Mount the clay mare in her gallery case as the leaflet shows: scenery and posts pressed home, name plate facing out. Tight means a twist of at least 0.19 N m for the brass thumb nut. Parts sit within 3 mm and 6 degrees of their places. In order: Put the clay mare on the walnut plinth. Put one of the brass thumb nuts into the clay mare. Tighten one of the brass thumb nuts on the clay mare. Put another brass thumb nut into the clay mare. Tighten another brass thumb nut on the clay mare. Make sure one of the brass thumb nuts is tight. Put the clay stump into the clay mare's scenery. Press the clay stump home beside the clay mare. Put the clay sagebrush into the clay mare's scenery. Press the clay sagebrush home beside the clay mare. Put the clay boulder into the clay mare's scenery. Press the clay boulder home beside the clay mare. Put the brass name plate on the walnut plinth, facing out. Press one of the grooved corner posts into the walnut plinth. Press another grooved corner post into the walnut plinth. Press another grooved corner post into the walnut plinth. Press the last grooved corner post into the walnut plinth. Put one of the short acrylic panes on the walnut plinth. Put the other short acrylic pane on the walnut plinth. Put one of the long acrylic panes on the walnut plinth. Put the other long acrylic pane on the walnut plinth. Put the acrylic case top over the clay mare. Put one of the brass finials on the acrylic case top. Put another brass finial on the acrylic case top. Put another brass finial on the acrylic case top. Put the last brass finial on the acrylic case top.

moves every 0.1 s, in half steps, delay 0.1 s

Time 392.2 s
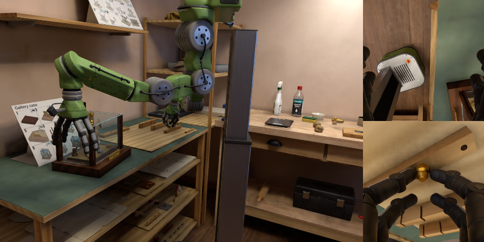C513 R486619732484595527414500448015t519484646i518515647m482516646r482484646e521565642 L417576480501600500413500549126t518574647i518426647m482426647r482574647e482534516

Rt500502500i500495500m500496500r500504500
Rt500499500i500500499m500496500r500504500
Ri500500499m500496500r500504500
Rm500496500r500504500
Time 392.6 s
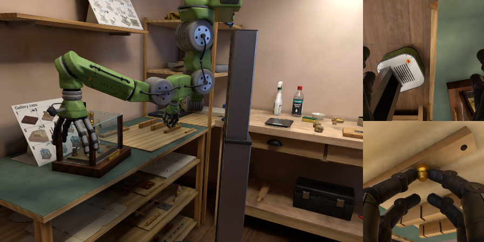C513 R486618732484595527414500448012t519485647i518513647m482511646r482489646e521565642 L417576480501600500413500549126t518574647i518426647m482426647r482574647e482534516

Rm500496500r500504500
Rm500495500r500504500
Rm500498500r500502500
Rt500505498i500493497m500494497r500506497
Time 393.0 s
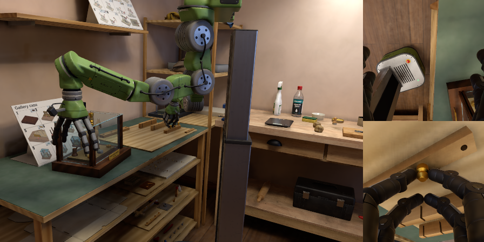C513 R486619732484595527414500448012t519485647i518513647m482507647r482493646e521565642 L417576480501600500413500549126t518574647i518426647m482426647r482574647e482534516

Rt500510496i500486494m500488493r500512493
Rt500513495i500482492m500484491r500517491
Rr500515492
hold
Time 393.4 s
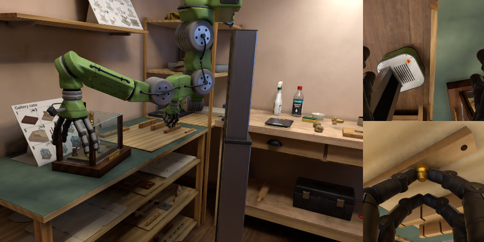C513 R486619732484595527414500448008t519487646i518511646m482505645r482494645e521565642 L417576480501600500413500549126t518574647i518426647m482426647r482574647e482534516

hold
R502482499
R502466499
R496462496
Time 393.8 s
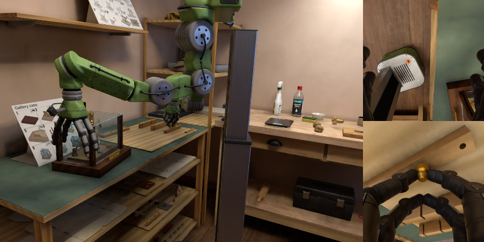C513 R486616732484595527414500448008t519487646i518511646m482505645r482494645e521565642 L417576480501600500413500549126t518574647i518426647m482426647r482574647e482534516

R484468486
R463468467
R446466451
R433462437
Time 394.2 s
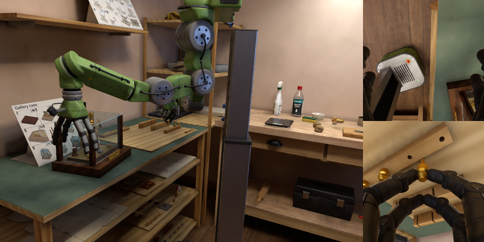C513 R479609725484595527414500448008t519487646i518511646m482505645r482494645e521564640 L418576480501600500413500549126t518574647i518426647m482426647r482574647e482534516

R427458429498498501500
R426458427498492501500
R426458427498484501500
R429458424498478501500
